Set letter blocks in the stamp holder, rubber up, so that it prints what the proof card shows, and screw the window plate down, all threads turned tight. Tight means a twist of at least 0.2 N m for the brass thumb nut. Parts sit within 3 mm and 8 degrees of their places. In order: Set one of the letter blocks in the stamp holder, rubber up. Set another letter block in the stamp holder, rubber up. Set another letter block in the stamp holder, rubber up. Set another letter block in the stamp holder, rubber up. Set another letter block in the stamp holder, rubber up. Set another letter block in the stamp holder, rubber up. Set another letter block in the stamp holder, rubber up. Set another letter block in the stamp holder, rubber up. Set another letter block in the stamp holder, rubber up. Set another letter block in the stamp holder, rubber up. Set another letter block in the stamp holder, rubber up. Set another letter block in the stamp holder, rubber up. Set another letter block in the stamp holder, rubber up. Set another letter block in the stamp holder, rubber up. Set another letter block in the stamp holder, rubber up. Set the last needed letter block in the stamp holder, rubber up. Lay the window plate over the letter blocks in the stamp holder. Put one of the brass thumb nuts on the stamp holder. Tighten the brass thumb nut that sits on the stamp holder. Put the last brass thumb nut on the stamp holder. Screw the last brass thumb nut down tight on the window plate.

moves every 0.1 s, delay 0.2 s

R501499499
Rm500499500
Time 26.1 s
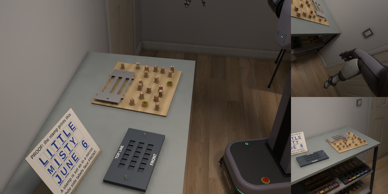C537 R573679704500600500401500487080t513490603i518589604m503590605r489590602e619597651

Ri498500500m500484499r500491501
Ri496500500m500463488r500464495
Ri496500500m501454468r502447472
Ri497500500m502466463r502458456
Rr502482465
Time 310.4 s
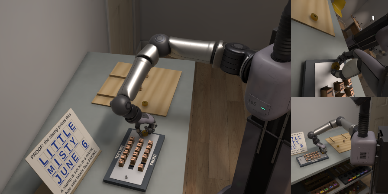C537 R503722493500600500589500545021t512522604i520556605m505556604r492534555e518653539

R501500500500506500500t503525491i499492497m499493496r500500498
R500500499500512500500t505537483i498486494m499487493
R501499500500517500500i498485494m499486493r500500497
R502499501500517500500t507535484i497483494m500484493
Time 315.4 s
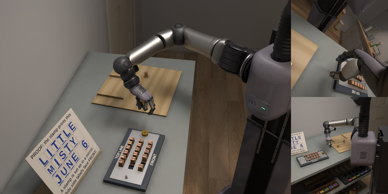C537 R503711518500600499579500438036t512515604i520563606m505564606r492534555e539658572

R501505551501532500500
R501511537500524500500
R500514521501514500500
R500515509
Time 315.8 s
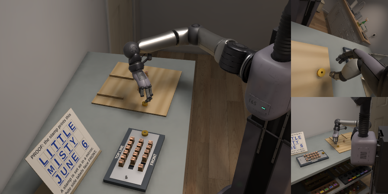C537 R504713541500600499540499408036t512515604i520563606m505564606r492534555e561664584

R500510501
R500506499500500500500
hold
hold
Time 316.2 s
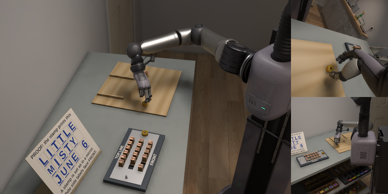C537 R504717543500600500535500406036t512515604i520563606m505564606r492534555e562665585

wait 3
R500499498
hold
hold
R500500498
hold
hold
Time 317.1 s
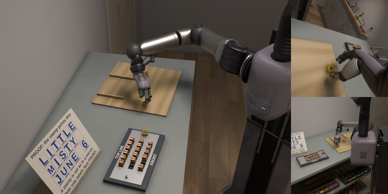C537 R503718543500600500535500406036t512515604i520563606m505564606r492534555e562665585

R500499499
R500502499
R500506500
R500512500
R500516500
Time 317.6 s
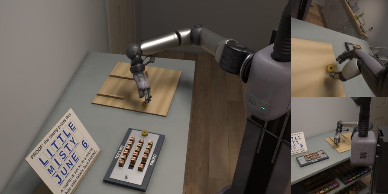C537 R503718543500600500535500406036t512515604i520563606m505564606r492534555e562665585

R500516499
R500512499
R500506499
R500502499
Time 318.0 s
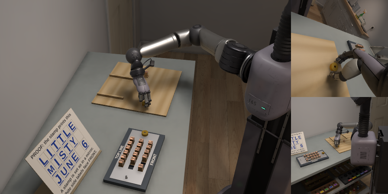C537 R503724543500600500535500406036t512515604i520563606m505564606r492534555e561665585

hold
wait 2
Rt500505500i500494500m500494500
hold
Rt500505500i500494499m500494499
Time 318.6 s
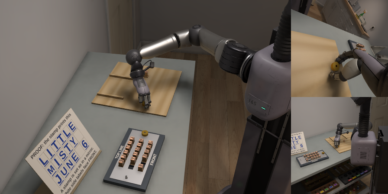C537 R503725543500600500535500406035t512515604i520563606m505564606r492534555e561665584

Rt500504500i500493499m500494499
Rt500504500m500495500
Rt500499500i500501500m500496500
Rm500495500
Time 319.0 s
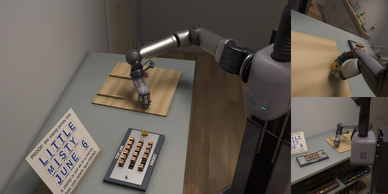C537 R503725543500600500535500406022t512521604i520555605m505555605r492534555e561665584

Rt501504499i500498499m500499499
Rt501511498i500495499m500498499r500500499
Rr500500497
R501493499t500508499
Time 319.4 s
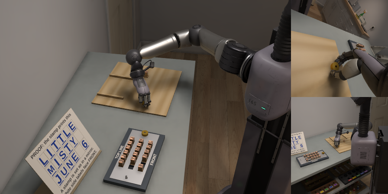C537 R503725543500600500535500406021t513520604i520555605m505553605r492534555e561665584

R501481499t500508498i499495499m500496498r500500498
R500469494500493500500t500509498i499494499r500500498
R498463484500481500500t501510498r500500498
R496469472500468500500t501511497m500496498r500500498
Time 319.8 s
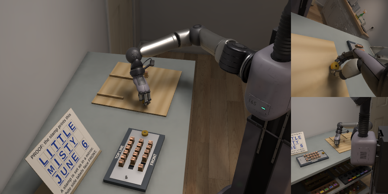C537 R503721543500600500536500407019t512522604i520555605m505554605r492534552e561665585

R494482462500457500500t501512497i499494498m499495498r500500498
R494493457500450500500t501514496i499493498m499494498r500500498
R494498455500447500500r500501498
R494499455500446500500
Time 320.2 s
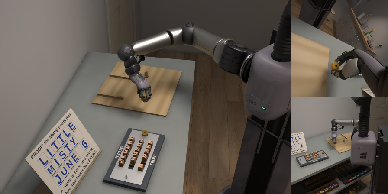C537 R501712531500600500576500435019t512522604i520554605m505553605r492534549e546660578

R494499455500447500500i498492498r500501499
R494499454500447500500
R494499454500447500500
R495499455500447500500r500501499
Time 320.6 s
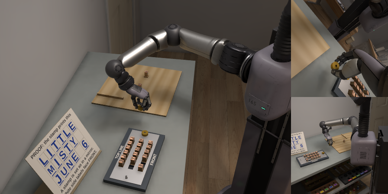C537 R499712517500600500599500488018t512523604i520555605m505553605r492535548e533655565

R495499455500447501500
R495499458500450501500e482493452
R496498462500454501500e487492457
R497499469500463500500e492490465
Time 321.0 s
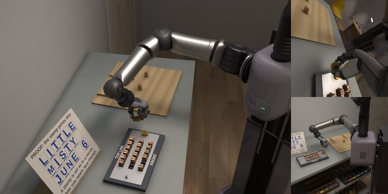C537 R497712501500600500586500551018t512523604i520555606m505553605r492536547e521650546

R498498478500473500500
R499498486500483500500
hold
hold
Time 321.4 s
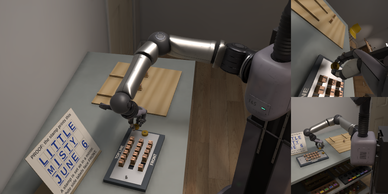C537 R495712490500600500554500584018t512523604i520555606m505553605r492536547e517647531

hold
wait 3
R502499501
hold
hold
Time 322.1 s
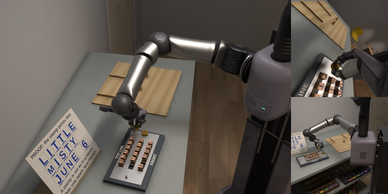C537 R495711490500600500552500585018t512523604i520555606m505553605r492536547e517647531

hold
R501499499
hold
B502502500
B510509500
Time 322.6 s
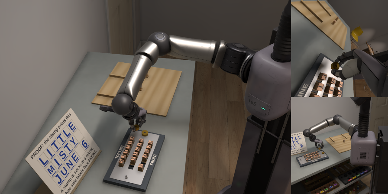C537 R495711490500600500552500585018t512523604i520555606m505553605r492536547e517647531

B521519500
B531528500
Rt502513497i499491497m501495499 B538534501
B542538501
